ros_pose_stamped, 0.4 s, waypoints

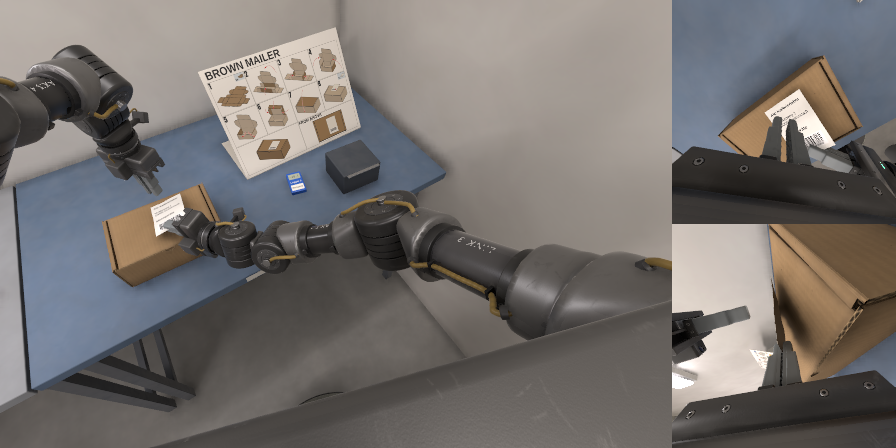R 605 245 930, 59 76 -26, -15 -21 -97, 0. L 690 272 972, 0 0 -100, -55 -83 0, 8. Base. Head -14 55. Camera 120 -17 1529, 55 -14 -82, -24 -97 0
right_pose: {position: {x: 0.6049, y: 0.2448, z: 0.9304}, orientation: {x: -0.753, y: 0.254, z: -0.198, w: 0.575}}
right_gripper: {position: 0.0005}
left_pose: {position: {x: 0.6904, y: 0.2721, z: 0.9721}, orientation: {x: -0.958, y: 0.288, z: -0.001, w: 0.002}}
left_gripper: {position: 0.0081}
base: {forward: 0.0000, left: 0.0000, turn_left: 0.000}
head: {pan: -0.246, tilt: 0.967}

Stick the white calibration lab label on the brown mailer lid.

right_pose: {position: {x: 0.6054, y: 0.2460, z: 0.9311}, orientation: {x: -0.752, y: 0.254, z: -0.197, w: 0.575}}
right_gripper: {position: 0.0145}
left_pose: {position: {x: 0.6909, y: 0.2720, z: 0.9207}, orientation: {x: -0.958, y: 0.288, z: -0.002, w: 0.000}}
left_gripper: {position: 0.0091}
base: {forward: 0.0001, left: 0.0000, turn_left: 0.001}
